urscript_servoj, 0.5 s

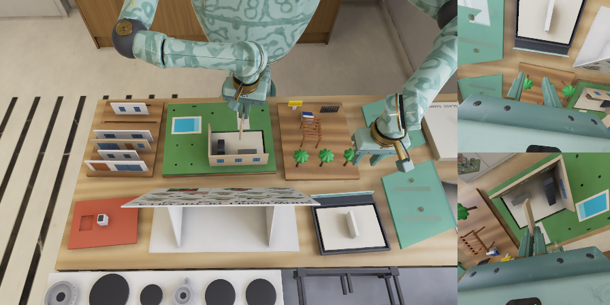R joints 76 12 -89 102 -145 111 57, 375 9 157, 2 -1 -100, -5 -100 1, 5. L joints 84 54 -92 88 -125 96 12, 500 338 172, 0 0 -100, 11 -99 0, 36. Torso joints 408. Base. Camera 915 48 878, -49 -8 -87, -13 99 -2
servoj([1.3263, 0.2027, -1.5616, 1.7750, -2.5385, 1.9432, 0.9889]) # right
rq_move(243) # right
servoj([1.4731, 0.9401, -1.6035, 1.5404, -2.1737, 1.6736, 0.2172]) # left
rq_move(172) # left
set_torso([0.408])
set_base([0.000, 0.000, 0.0000])

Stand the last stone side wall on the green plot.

servoj([1.2684, -0.0311, -1.6584, 1.4160, -2.4904, 1.7320, 0.7999]) # right
rq_move(254) # right
servoj([1.4715, 0.9396, -1.6034, 1.5402, -2.1734, 1.6722, 0.2181]) # left
set_base([0.000, 0.000, -0.0006])
